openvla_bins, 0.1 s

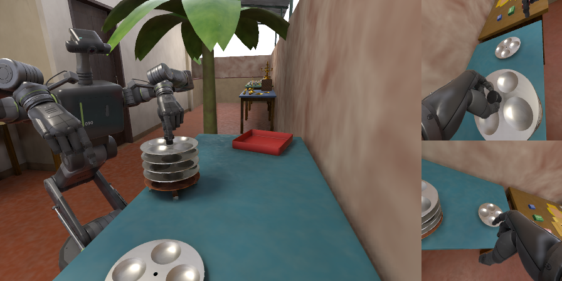R -315 37 547, 15 88 45, 81 15 -57, 56, tips 15 -2 124, 15 95 125, 6 44 74, -10 40 66, -22 39 59. L -146 -19 768, 2 95 30, -44 -26 86, 16, tips 14 -26 124, 15 -69 125, 7 -44 66, -10 -40 59, -21 -40 53. Base. Camera 407, -3 -95 -30

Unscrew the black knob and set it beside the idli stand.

128 128 128 128 128 128 149 128 128 128 128 128 128 128 128 128 128 128 128 128 128 128 128 128 128 127 89 116 3 128 128 128 128 128 128 128 128 128 128 128 128 128 128 128 128 128 128
